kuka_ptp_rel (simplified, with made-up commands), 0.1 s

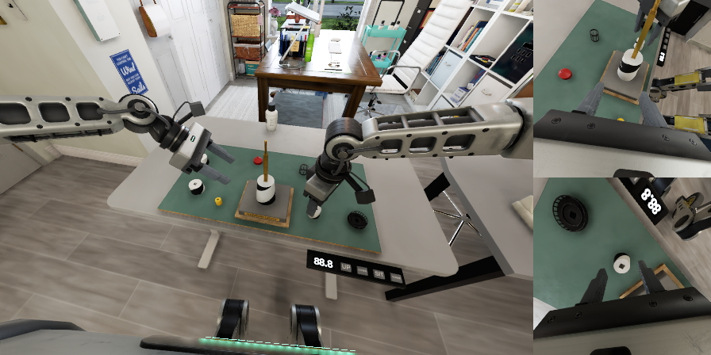R joints 94 35 -110 112 -94 73 -153, 384 -113 66, 0 0 -100, -77 64 0, 55. L joints 98 59 -112 108 -50 44 -63, 424 127 142, 2 -71 -70, -100 -3 0, 62. Torso joints 333. Base. Head 4 49. Camera 118 5 469, 65 4 -75, 7 -100 0

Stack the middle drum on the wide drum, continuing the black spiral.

R: PTP_REL {A1 -0.01, A2 -0.01, A3 0.00, A4 -0.05, A5 0.02, A6 0.00, A7 -0.04}
L: PTP_REL {A1 -1.85, A2 1.68, A3 1.03, A4 -3.10, A5 1.55, A6 2.71, A7 -4.58}
